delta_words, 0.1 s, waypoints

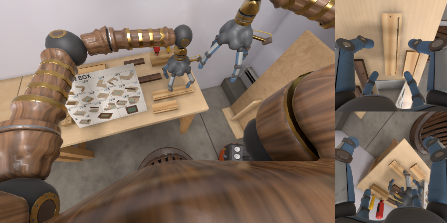R 262 447 471, 0 100 0, -97 0 -26, 195, tips 0 -110 179, 109 0 179, 0 109 179, -109 0 179. L 58 622 494, -1 100 0, 86 0 -50, 120, tips 0 70 179, 69 0 179, 0 -69 179, -69 0 179. Base. Camera 745, 0 91 42, 100 0 0

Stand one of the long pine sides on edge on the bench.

R right 6 near 3 tipaway 0t500500500i500500500m500500500r500500500 L right 4 down 35 tipaway 0 open 1t500500500i500500500m500500500r500500500 B500500500
